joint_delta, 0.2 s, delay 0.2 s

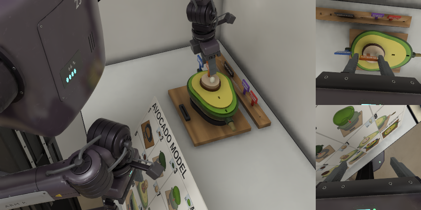R joints -31 8 -27 133 -55 -102 81, 214 -57 198, 9 0 -100, 0 -100 0, 110. L joints 2 105 -55 116 -30 -14 139, 277 483 166, 13 10 -99, 58 -81 0, 49. Torso joints 856. Base. Camera 447 -454 955, -25 66 -71, 95 31 -5

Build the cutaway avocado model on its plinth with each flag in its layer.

L505517500512497507508500 B500500500
